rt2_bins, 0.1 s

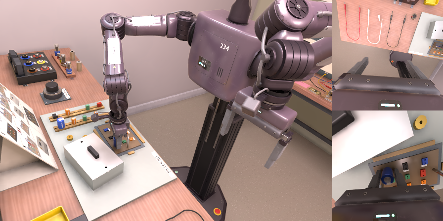R 446 -148 42, 0 0 -100, -30 -95 0, 38. L 432 342 429, 0 0 -100, 0 -100 0, 110. Base. Camera 870 486 789, -59 -55 -59, -74 65 14

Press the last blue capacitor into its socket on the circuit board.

0 128 128 133 128 128 128 166 128 128 128 128 128 128 0 128 128 128
